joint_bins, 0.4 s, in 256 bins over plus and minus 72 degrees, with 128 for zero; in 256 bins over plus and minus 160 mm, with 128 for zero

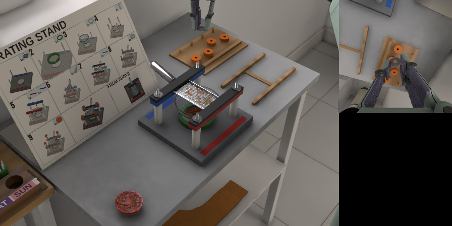R joints 37 107 -79 89 -73 100 -71, 750 89 145, 1 0 -100, 81 59 0, 21. Torso joints 584. Base. Camera -204 772 882, 63 -38 -68, -51 -86 0

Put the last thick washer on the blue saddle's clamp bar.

126 133 135 146 137 127 150 38 128 128 128 128
